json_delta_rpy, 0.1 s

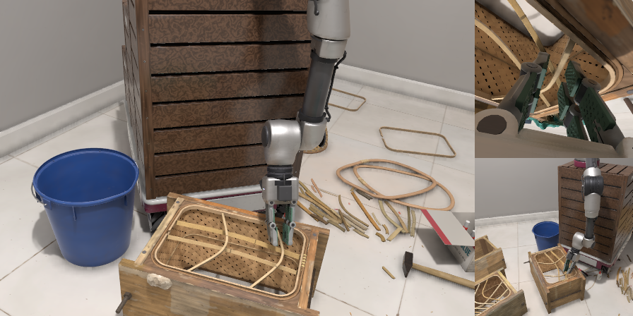R 701 38 250, 50 -7 -87, 15 99 1, 22. Camera 1396 -348 945, -80 29 -52, 30 95 8

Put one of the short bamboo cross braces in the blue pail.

{"arm": {"grip": 0.03}}
